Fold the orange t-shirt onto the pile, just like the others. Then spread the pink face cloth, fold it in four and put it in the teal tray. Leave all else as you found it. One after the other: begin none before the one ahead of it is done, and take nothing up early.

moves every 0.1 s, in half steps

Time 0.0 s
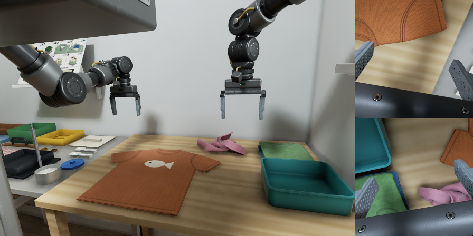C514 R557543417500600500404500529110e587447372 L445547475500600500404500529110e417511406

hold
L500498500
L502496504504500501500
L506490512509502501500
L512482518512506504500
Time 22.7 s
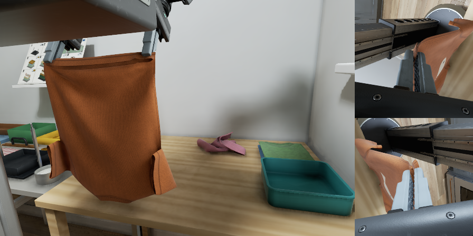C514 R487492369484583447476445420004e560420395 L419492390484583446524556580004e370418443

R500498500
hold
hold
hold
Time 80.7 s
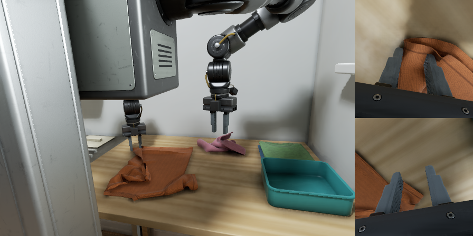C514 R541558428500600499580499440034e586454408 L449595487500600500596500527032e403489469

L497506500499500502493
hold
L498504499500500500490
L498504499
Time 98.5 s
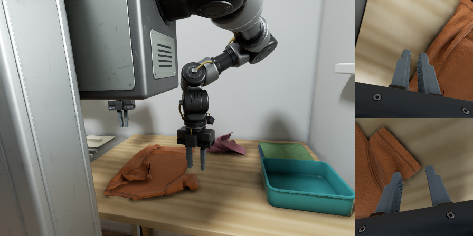C514 R516579401500600500589500454034e567483421 L440561477501600500600499495012e385466473

R487512491 L466498496500496500500
R492508494500498500500 L478500497
L494500498500500500503
hold
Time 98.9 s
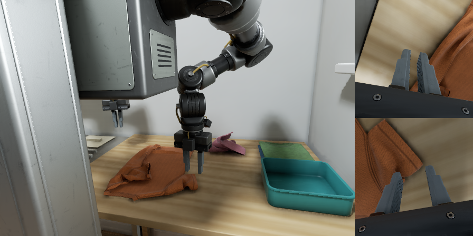C514 R514581400500600500589500455034e565485422 L435561476501600500600499497012e380466472

hold
L500500500499500502495
hold
hold
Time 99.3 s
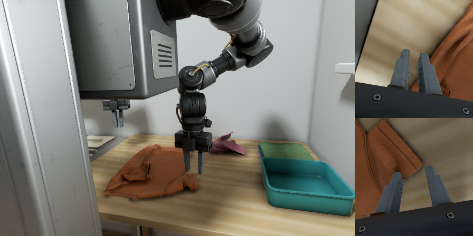C514 R514581400500600500589500455034e565485422 L435561476500600500600500497009e380466472

hold
hold
L508502489500492500500
L513504478500484500503
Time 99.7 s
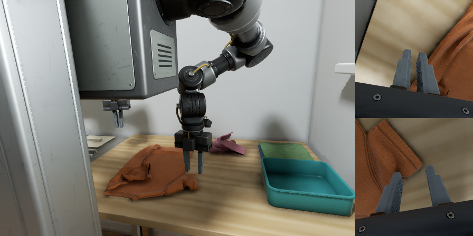C514 R514581400500600500589500455034e565485422 L436562474500600500600500501009e381466472

L515506472500480500500
L516508470500478500505
L518508468500478500500
L519510467500476500500
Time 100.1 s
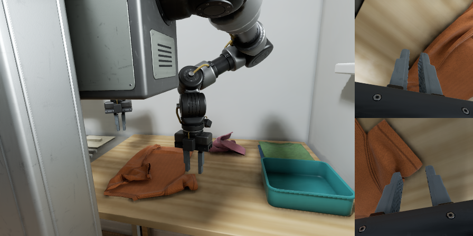C514 R514581400500600500589500455034e565485422 L440563468500600500598500518014e384469472

L519510467500474500500
L521512463500474500504e523510502
L522512462500474500500e532498503
L521512463500472500500e538496502
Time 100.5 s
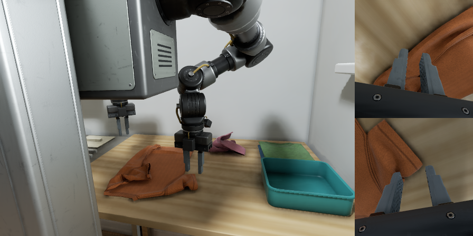C514 R514581400500600500589500455034e565485422 L444566460500600500593500538018e390471473

L521514461500470500500e534508500
L521516461500468500505e536516498
L521518461500468500500
L519516462500468500500
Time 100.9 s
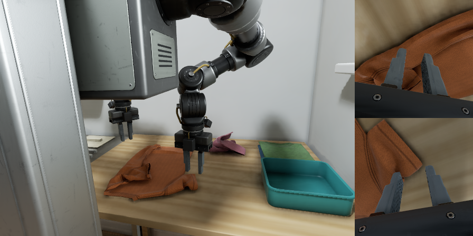C514 R514581400500600500589500455034e565485422 L449570451500600500581500559023e398474473

L522516462500468500500
L521518461500468500505
L519518462500466500500
L519520462500466500500e535514495
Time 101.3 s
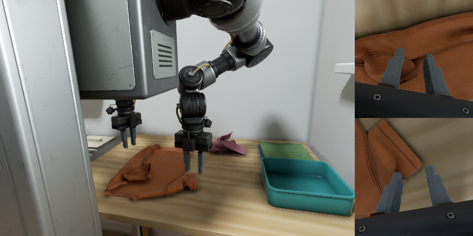C514 R514581400500600500589500455034e565485422 L453574443500600500563500578028e405480471

L517520466500468500500e536512494
L515518464500468500503
L517518463500468500500
L515516464500470500500e534516490
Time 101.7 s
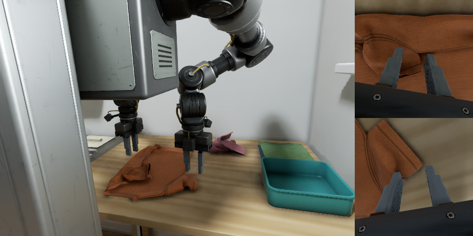C514 R514581400500600500589500455034e565485422 L457578435500600500542500591031e413484469

L513516465500470500500e530512492
L513516465500470500500e529516491
L510518468500472500500e525522489
L510518473500472500503
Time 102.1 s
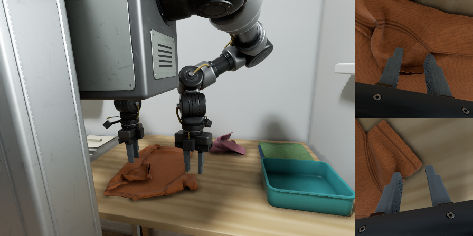C514 R514581400500600500589500455034e565485422 L459582428500600501521500598031e420488467

L510520475500474500500
L511522481500476500504
L510524485500478500500
L510524490500480500500
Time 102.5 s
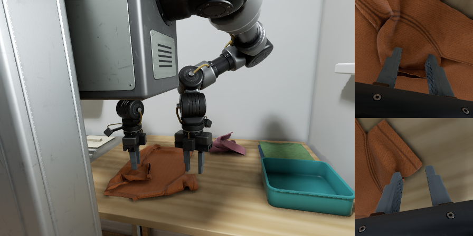C514 R514581400500600500589500455034e565485422 L462587424500600500503500600035e423493464

L509532494498486499500
L508536499500492497500
L510524500
L512508501500500500500
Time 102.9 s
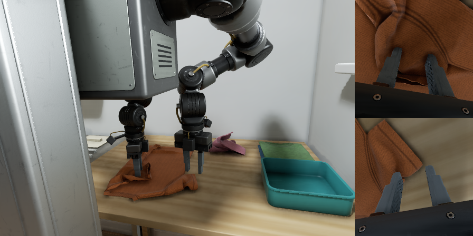C514 R514581400500600500589500455034e565485422 L464593423501600500497500600035e423499462

L513502499
L513500499
L512498501
L512498501
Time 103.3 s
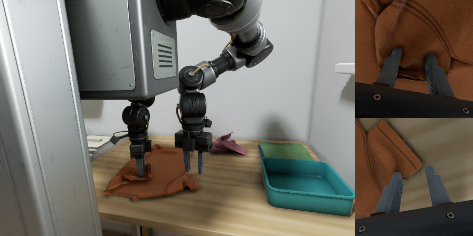C514 R514581400500600500589500455034e565485422 L467593423500600500497500600035e425499461

L512498501
L510498500
L510496500
L513494499
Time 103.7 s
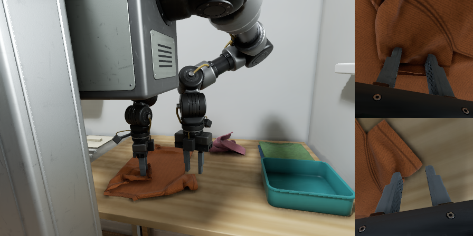C514 R514581400500600500589500455034e565485422 L469592424500600500497500600035e427498461

L513496499
L510498500
L510498500
L512498501
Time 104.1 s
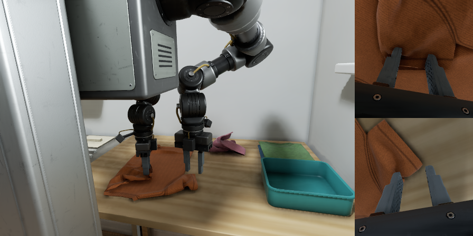C514 R514581400500600500589500455034e565485422 L472591423500600500497500600035e429498460

L512498501
L512498501
L512500501
L512500501
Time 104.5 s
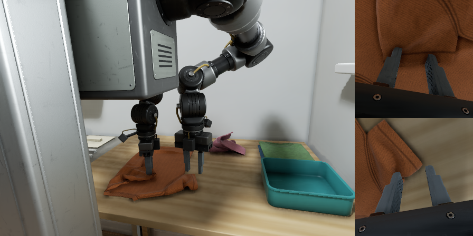C514 R514581400500600500589500455034e565485422 L474591424500600500498500600035e431498459

L511500498e513496495
L511502498e513496495
L512504501
L512506501
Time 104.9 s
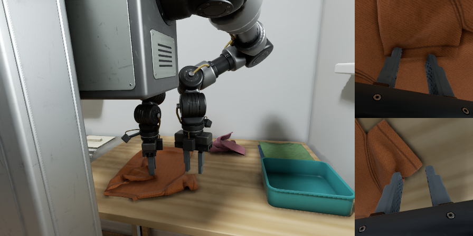C514 R514581400500600500589500455034e565485422 L477592424500600500497500600035e434497458

L510506500
L507508500
L504510501
L503510500
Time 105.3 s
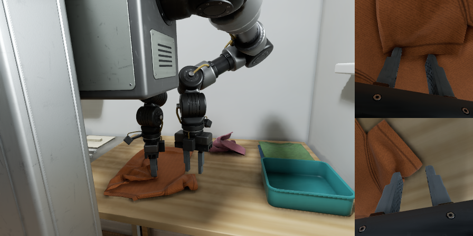C514 R514581400500600500589500455034e565485422 L478594424500600500498500600035e435499457

hold
hold
hold
L500486500500500500497
L498474499500500500505
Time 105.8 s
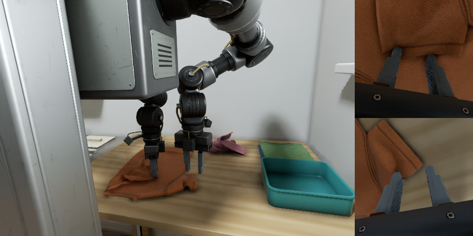C514 R514581400500600500589500455034e565485422 L479593424500600500498500600035e435498457

L495468497
L492468494e509466509
L490470493
L490476490500502500495
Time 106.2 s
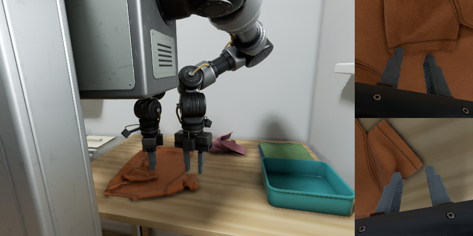C514 R514581400500600500589500455034e565485422 L477586423500600500498500600030e436492459

L486488488500504500500
L483496486500508500495
L479500478499510502500
L475500473499512502495e510494497
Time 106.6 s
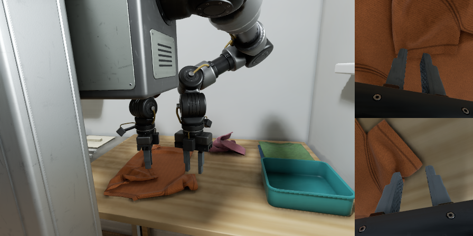C514 R514581400500600500589500455034e565485422 L474585419500600500503500600020e435492460

L472500468500512500500e511490498
L468500465500512500495
L467500464500512500500
L467500464500512500497
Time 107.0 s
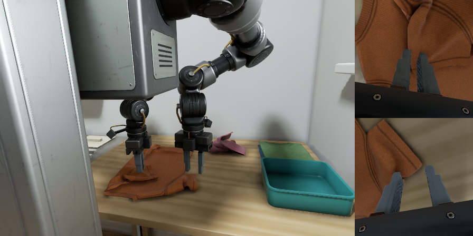C514 R514581400500600500589500455034e565485422 L467585412500600500512500599010e437492459

L467500467500512500500
L470502469500512500500
L475506473500510500500
L479508478500508503500
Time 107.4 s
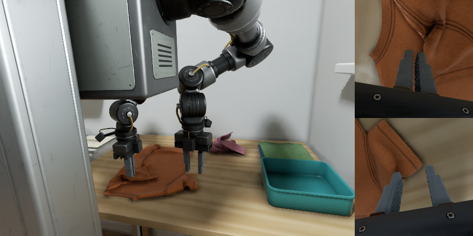C514 R514581400500600500589500455034e565485422 L460585405501600500521500598005e438495457

L481514479500508503500
L482522480500506500495
L484526484500506500500
L485526487500506500500
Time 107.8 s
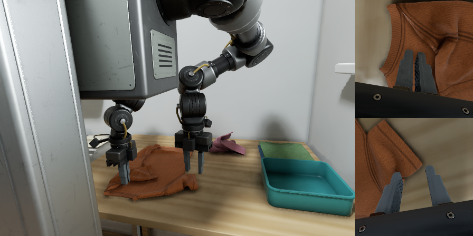C514 R514581400500600500589500455034e565485422 L456590401500600500526500597004e438500455

L486524488
L488522489500504500500
L488514496
L486504500
